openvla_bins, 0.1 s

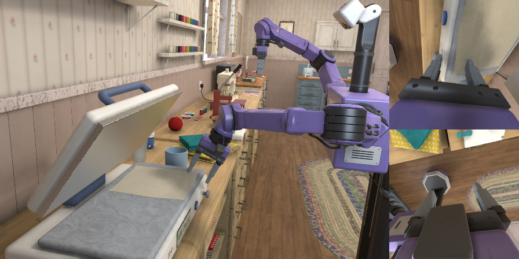R 325 -286 1688, -4 97 24, 24 -22 95, 94. L 16 140 1086, -45 84 30, -87 -49 7, 56. Camera 505, 4 -97 -24

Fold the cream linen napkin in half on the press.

128 128 128 128 128 128 255 128 129 128 128 127 128 153
